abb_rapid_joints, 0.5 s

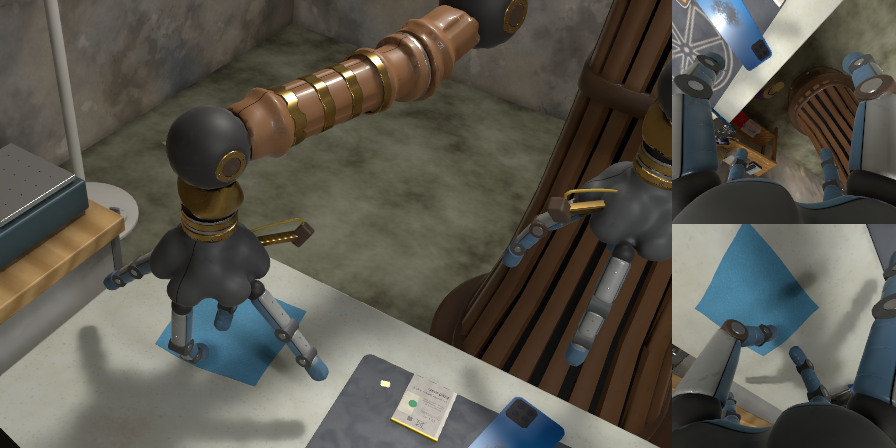R joints 8 33 13 55 -7 -87 -25, 742 -423 802, -1 0 -100, 100 9 -1, 30, tips 0 -25 179, 146 0 157, 0 25 179, -146 0 157. L joints -29 7 -4 107 0 -114 123, 497 -26 909, 0 0 -100, 0 -100 0, 195, tips 0 110 179, 110 0 179, 0 -110 179, -110 0 179. Torso joints 527. Camera 1195 -78 1479, -70 -31 -65, -49 87 11
T_ROB_R: MoveAbsJ [8.5,32.6,13.3,55.1,-7.2,-87.3,-24.6], vmax, fine, tool0;
T_ROB_R: g_MoveTo 29.9;
T_ROB_R: Set_thumb [0.0,-24.7,178.8];
T_ROB_R: Set_index [146.4,0.0,157.2];
T_ROB_R: Set_middle [0.0,24.8,178.8];
T_ROB_R: Set_ring [-146.3,0.0,157.2];
T_ROB_L: MoveAbsJ [-29.1,7.1,-4.0,106.6,0.4,-113.5,123.2], vmax, fine, tool0;
T_ROB_L: g_MoveTo 195.4;
T_ROB_L: Set_thumb [0.0,109.8,178.8];
T_ROB_L: Set_index [109.9,0.0,178.8];
T_ROB_L: Set_middle [0.0,-109.8,178.8];
T_ROB_L: Set_ring [-109.8,0.0,178.8];
Set_torso [527.3];

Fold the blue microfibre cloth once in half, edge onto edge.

T_ROB_R: MoveAbsJ [8.7,32.5,13.4,53.7,-7.1,-85.4,-24.6], vmax, fine, tool0;
T_ROB_R: g_MoveTo 29.6;
T_ROB_R: Set_thumb [0.0,-24.6,178.8];
T_ROB_R: Set_middle [0.0,24.5,178.7];
T_ROB_R: Set_ring [-146.4,0.0,157.2];
T_ROB_L: MoveAbsJ [-29.1,7.1,-4.0,106.5,0.4,-113.5,123.2], vmax, fine, tool0;
